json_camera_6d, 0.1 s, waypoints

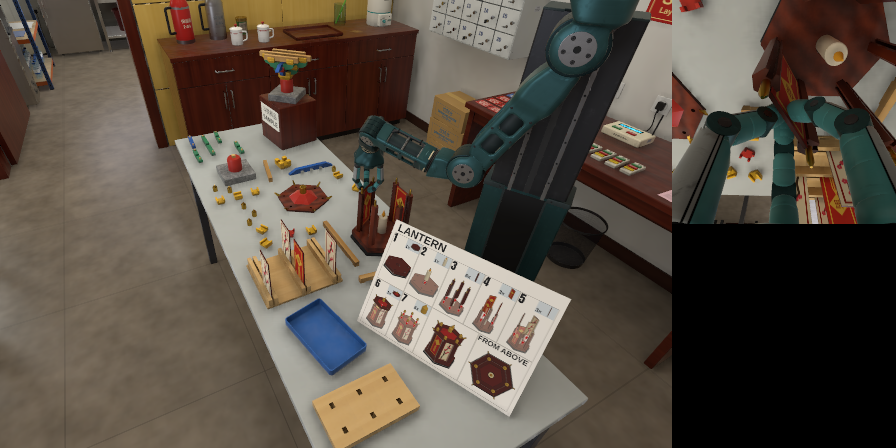R 98 -118 1292, -2 77 63, -1 63 -77, 0, tips 0 -6 152, 10 6 151, -6 3 152. Base. Camera 896, 2 -78 -62
{"arm": {"position": [0.098, -0.118, 1.292], "rotation": [1.000, 0.026, 0.004, -0.014, 0.633, -0.774], "gripper": 0.000, "thumb": [0.000, -0.006, 0.152], "index": [0.010, 0.006, 0.151], "middle": [-0.006, 0.003, 0.152]}, "base": [0.000, 0.000, 0.000]}

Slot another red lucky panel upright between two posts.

{"arm": {"position": [0.098, -0.112, 1.296], "rotation": [1.000, 0.025, 0.003, -0.013, 0.632, -0.774], "gripper": 0.002, "thumb": [0.000, 0.004, 0.146], "index": [-0.002, -0.002, 0.143], "middle": [0.007, -0.004, 0.143]}, "base": [0.000, 0.000, -0.001]}
